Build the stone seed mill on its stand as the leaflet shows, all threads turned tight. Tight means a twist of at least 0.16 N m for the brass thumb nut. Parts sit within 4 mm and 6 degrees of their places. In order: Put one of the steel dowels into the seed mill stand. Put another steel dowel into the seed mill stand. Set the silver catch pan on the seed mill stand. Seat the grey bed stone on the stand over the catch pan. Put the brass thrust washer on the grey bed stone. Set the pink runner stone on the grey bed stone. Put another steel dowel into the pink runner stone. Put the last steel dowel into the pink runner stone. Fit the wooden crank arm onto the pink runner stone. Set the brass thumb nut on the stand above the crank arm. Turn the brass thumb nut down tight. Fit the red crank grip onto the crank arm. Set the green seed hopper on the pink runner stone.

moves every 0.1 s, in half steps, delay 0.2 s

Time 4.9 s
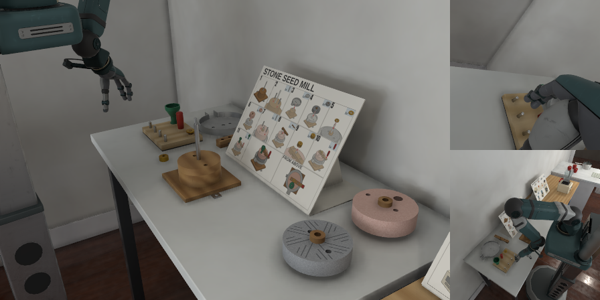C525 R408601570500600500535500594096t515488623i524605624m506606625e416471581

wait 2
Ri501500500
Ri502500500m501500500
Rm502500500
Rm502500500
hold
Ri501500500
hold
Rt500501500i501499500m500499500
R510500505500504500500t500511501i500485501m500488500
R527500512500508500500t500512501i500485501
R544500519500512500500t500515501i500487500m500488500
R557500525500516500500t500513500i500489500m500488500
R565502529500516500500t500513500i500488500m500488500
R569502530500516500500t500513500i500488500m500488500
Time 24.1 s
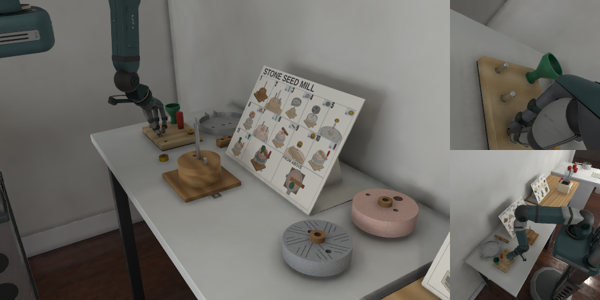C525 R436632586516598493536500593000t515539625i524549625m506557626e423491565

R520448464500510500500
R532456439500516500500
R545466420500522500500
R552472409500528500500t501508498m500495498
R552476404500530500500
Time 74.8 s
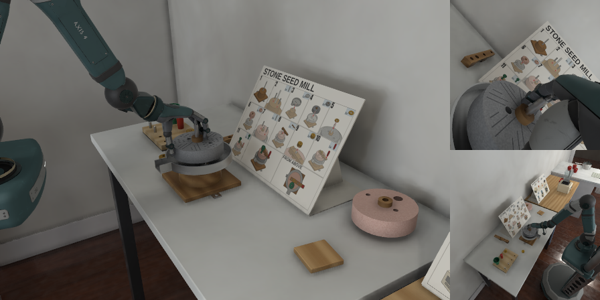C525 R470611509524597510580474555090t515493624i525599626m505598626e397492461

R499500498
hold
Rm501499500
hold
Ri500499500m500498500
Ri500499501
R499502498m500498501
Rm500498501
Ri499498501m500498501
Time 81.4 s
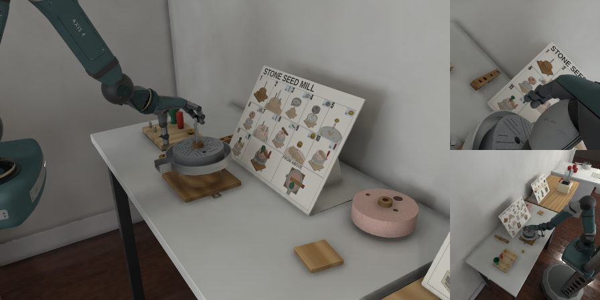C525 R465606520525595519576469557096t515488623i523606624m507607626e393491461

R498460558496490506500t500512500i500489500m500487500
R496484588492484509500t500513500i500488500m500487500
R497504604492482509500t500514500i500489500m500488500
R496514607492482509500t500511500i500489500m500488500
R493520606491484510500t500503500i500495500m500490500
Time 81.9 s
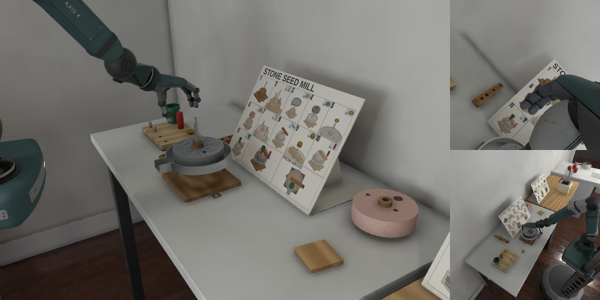C525 R464596534519597517572475565061t515510624i523584626m506587625e391491464

R493526606489484510500t500502500i500495500m500495500
R493530606489486510500t500498500i500499500m500501500
R493532604491488510500t500507499i500495499m500498499
R494536601491488510500t500502500i500499500m500498500
R495540599490488508500t500508499i500495499m500495499
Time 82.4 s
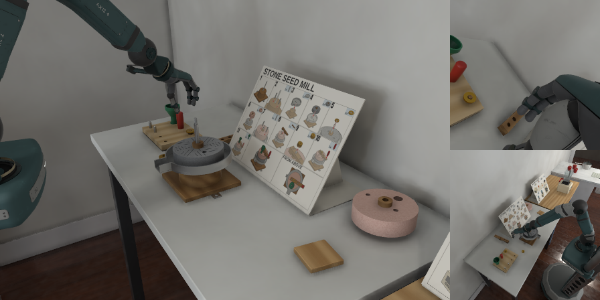C525 R463603562507599508563489577046t515517624i523576626m506578625e400501481

R495542592492490507500t500498500i500501500m500499500
R493542580495492504500t500498500
R495538554497494503500m500501501
R498530530
R498516513
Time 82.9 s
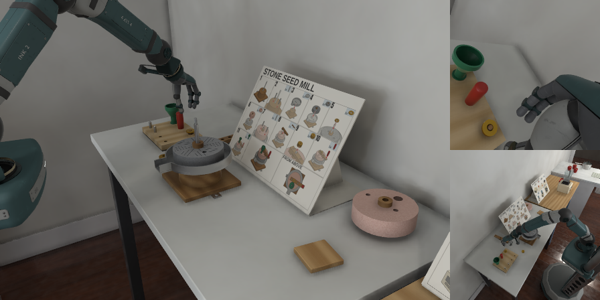C525 R461614585500600500556500583040t515520624i523574625m506575625e406516498

hold
hold
hold
R503520503
R506542506
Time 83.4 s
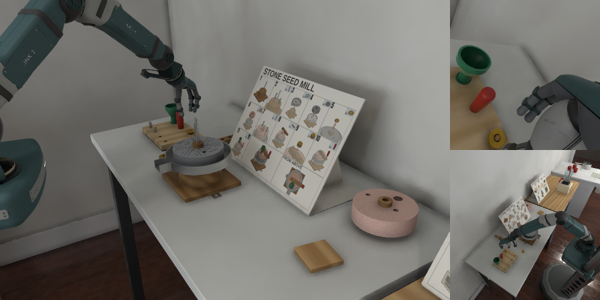C525 R461617588500600500555500583041t515519624i523575625m506575625e407518499

R507560508
R506566506
R503558503
R500544500
R499524498
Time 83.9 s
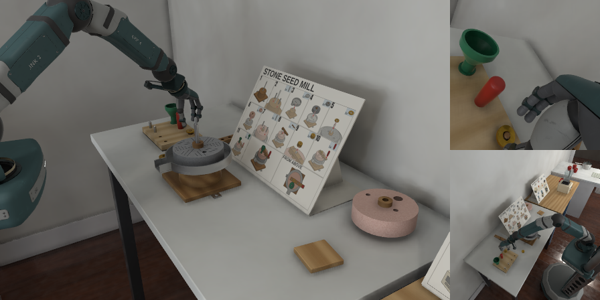C525 R462630590500600500555500583041t515519624i523575625m506575625e410526504

hold
hold
Rt500506500i500495500m500494500
Rt500512500i500489500m500488500
Ri500489500m500488500
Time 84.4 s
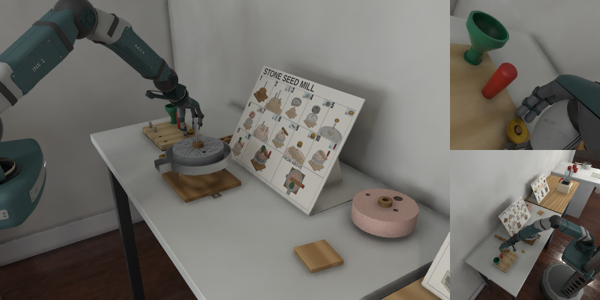C525 R463634590500600500555500583040t515519624i523574625m506575625e411528505

Rm500496500
Rt500502499i500501500m500500499
Rt501506498i500500499m500499498
hold
Rt501508499i499496499m500495499
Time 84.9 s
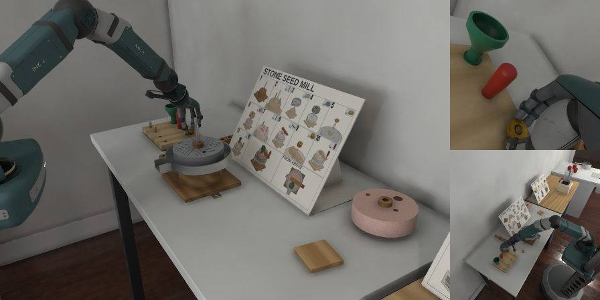C525 R463634590500600500555500583026t515527624i524567625m507567625e411528505

Ri499495499
hold
hold
R500484500
R501468496
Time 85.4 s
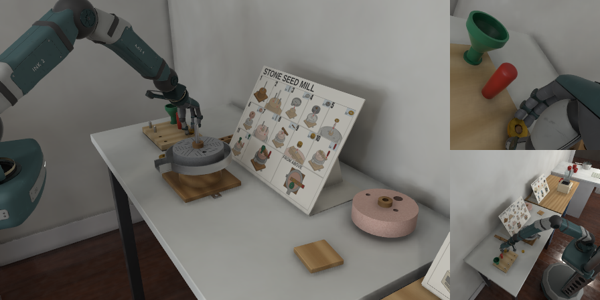C525 R463634590500600500555500583024t515527625i523566625m507566625e411528505

R503456478500502500500
R508450455500506500500
R512444435500508500500
R515442419500510500500
R515444413500512500500
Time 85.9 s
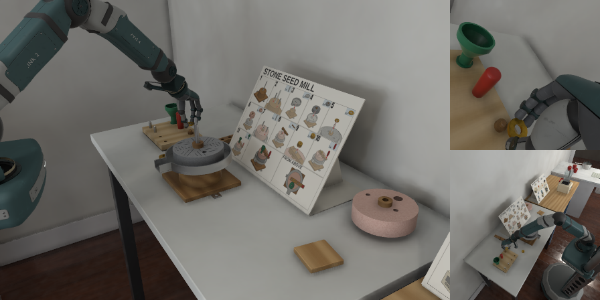C525 R464623581500600500558500581024t515527625i523566625m507566625e409518498

R516446410498512501500
R516450408498512501500
R518452408498514501500
R519452407498514501500
R519452405498514501500
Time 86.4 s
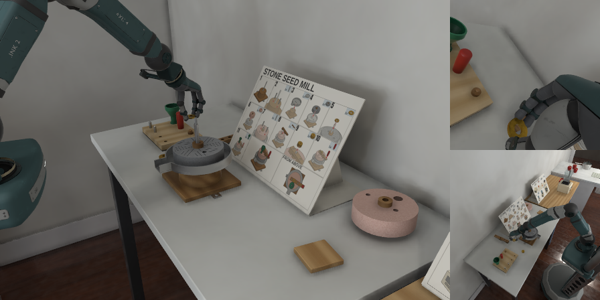C525 R468609557500600501567499574024t515527625i523566625m507566625e404503481

R519454405498516501500
R519456405498516501500
R518458403498518501500
R518460403500518500500
R519464405500518500500
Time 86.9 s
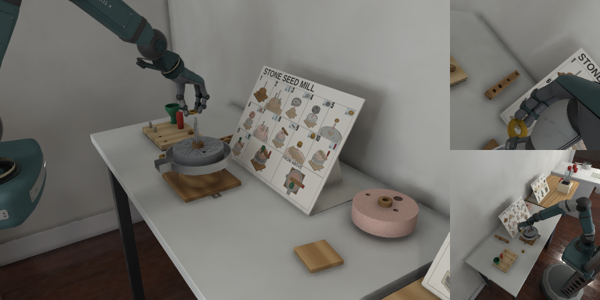C525 R472597533500600500577500563024t515527625i523566625m507566625e396493465

R518474414498516501500
R514488434498512501500
R511500456498508501500
R508504478
R505502490500502500500
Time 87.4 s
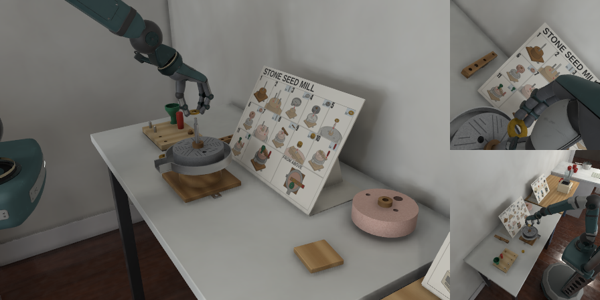C525 R475591514500600500585500553024t515527625i523566625m507566625e390489457

hold
hold
R499510498t500508498i500497500
R499518498
R500522500
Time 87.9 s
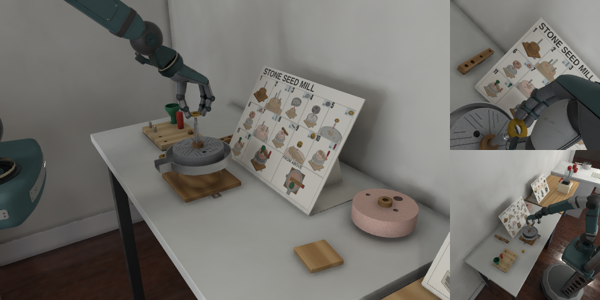C525 R475592513500600500585500552024t515527625i524566625m507566625e391490456

R500520500
R500520500
R500518500
R500516500
R500514500
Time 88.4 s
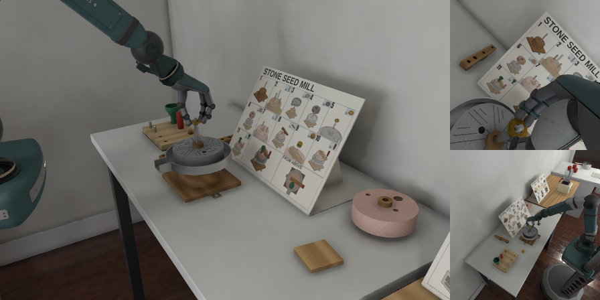C525 R475598512500600500585500552024t515527624i524567626m507566626e394491458

R500520500
R500530500
R500540500
R500542500
R499538498
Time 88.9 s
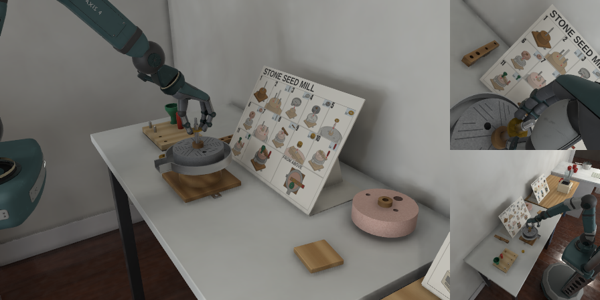C525 R475605513500600500585500552024t515527624i524567626m507566626e398492461

R500530500
R500518500
Rt502507498i499496499
hold
hold
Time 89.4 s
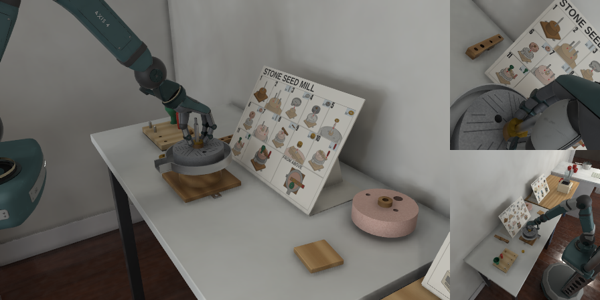C525 R475612513500600500585500552024t515527624i524567626m507566626e402494463

Rt500504499i500498499m500498499
Rt499500500i501500500m500500501
Rt499498500i500502500m500502500
Rt499496500i500504500m500504500
Rt500491500i499509500m500509499
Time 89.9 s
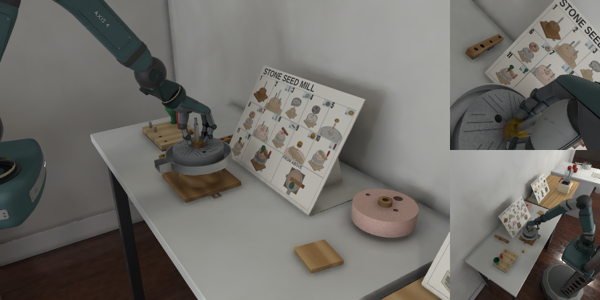C525 R475611513500600500585500552026t515526624i525568626m507567626e402494463

Rt500493500i500507500
Rm500505500
Ri500501500m500501500
hold
hold
hold
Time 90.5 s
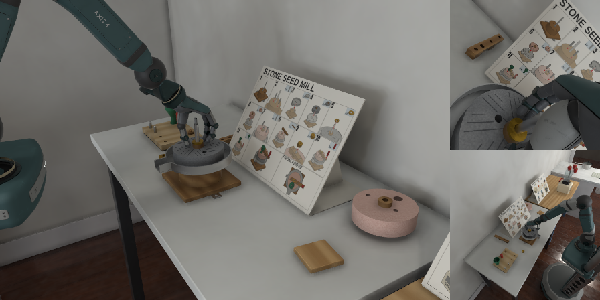C525 R475612513500600500585500552042t515518624i524575626m507576625e402494463

R500480500
R500456500
R499434498
R501420497
R503416491500502500500
R509424478500506500500t500494500i500506500m500506500
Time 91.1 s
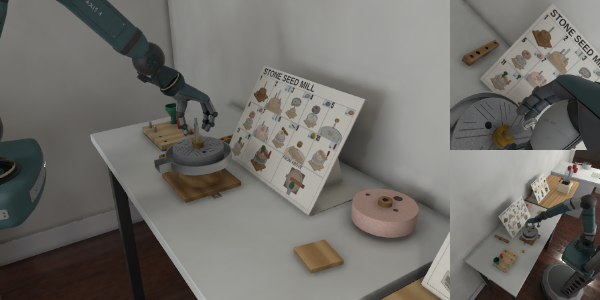C525 R476599512500600500585499552042t515518624i524575626m507576625e394491458

R541454459501512497500t500482500i500517500m500518500
R571486442501518497500t500473499i500528499m500529500
R588508437501520497500t500475499i500524499m500525500
R590516436503520495500
R591520438502518493500i500504499
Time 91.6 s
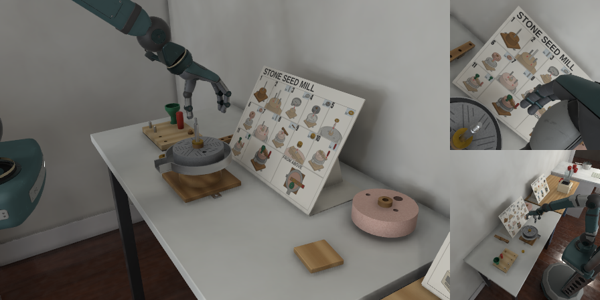C525 R488589502502600501591498541092t515494624i524602625m507601626e394490455

R592524440502518493500
R592526440502516493500
R592528440502516493500
R592528442501514491500
R593530444501514491500
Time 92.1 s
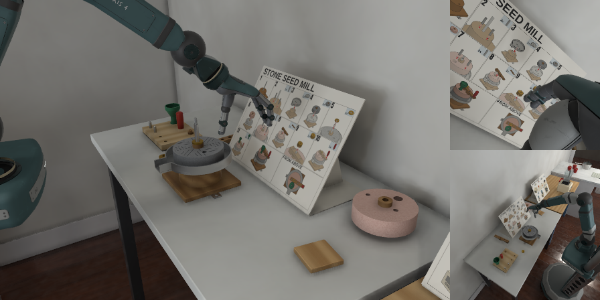C525 R512595486507600502596492526096t515488623i524605624m507606626e410497455

R591532444501512491500
R592532446501512491500
R592532446501512491500
R592534448501510491500
R590536449499510492500
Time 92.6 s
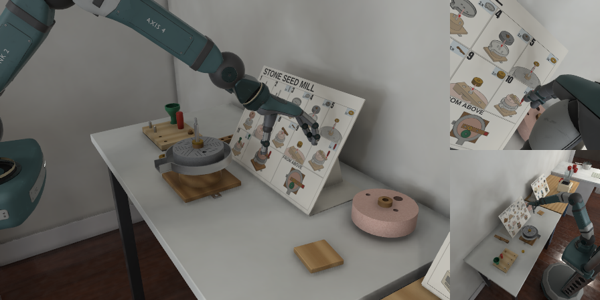C525 R537603473514599502598486514096t515488623i524606624m507606626e428509452

R591536451499508492500
R592538452499508492500
R592540454502508493500
R588540460500508494500
R580538467500506494500
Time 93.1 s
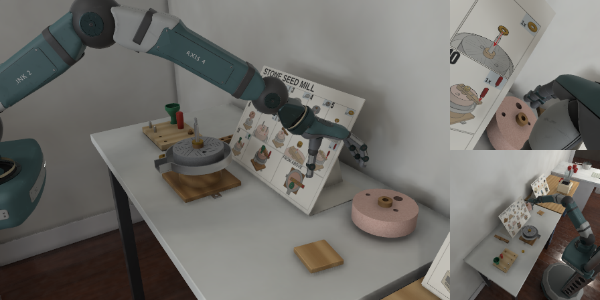C525 R562612460519598501598481506096t515488623i524606624m507606626e444529449

R561532480
R541524490
R520512496
R506504498
hold
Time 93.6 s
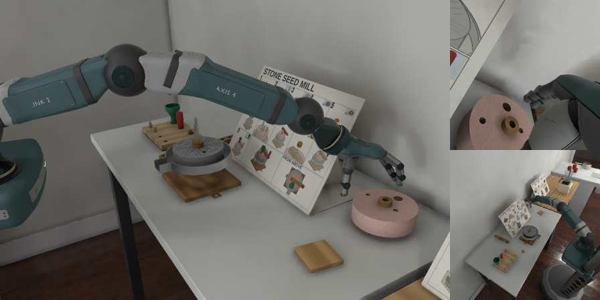C525 R576619455522598501598478503096t515488623i524606624m507606626e452548447

hold
R506518500
R512534498
R512544498
R506544498
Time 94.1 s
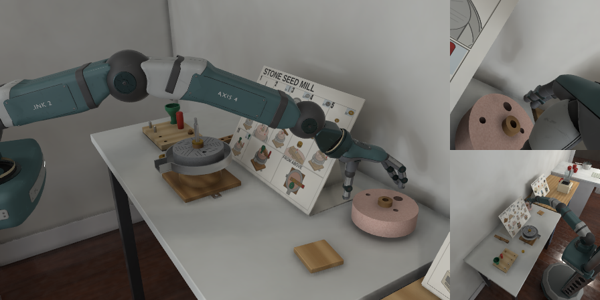C525 R577623455522598501597478503096t515488623i524606624m507606626e453552447

R502536499
R500524500
R500512500
hold
hold
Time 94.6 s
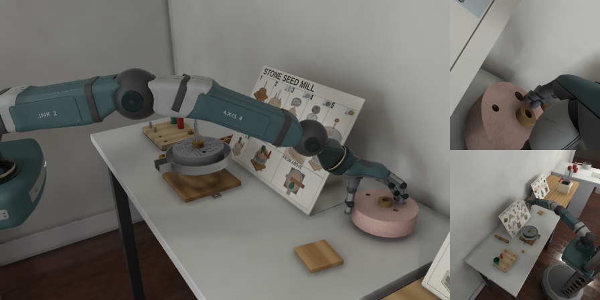C525 R578631455522598501597478503096t515488623i524606624m507606626e455559447

Rt500510501i500495501m500494499
Rt500516501i500488501m500488500
Rt500515501i500487501
Rt500500501i500489500m500487501
Rt500515502i499497501m500494501
Rt501532501i499492502m499488500
